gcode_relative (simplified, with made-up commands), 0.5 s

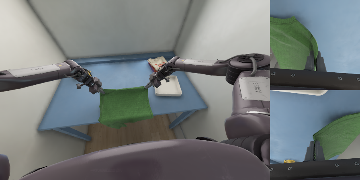R 568 -182 108, 4 57 -82, -100 2 -4, 2. L 568 167 117, 4 -35 -94, 100 0 4, 4. Base. Camera 130 -12 689, 58 -9 -81, -16 -99 0

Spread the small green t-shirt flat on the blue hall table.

T1 G91 G1 X15.1 Y0.2 Z-2.7 A0.0 B0.0 C0.0 S3.2
T2 G91 G1 X16.2 Y-0.9 Z-2.0 A0.0 B0.0 C0.0 S4.1
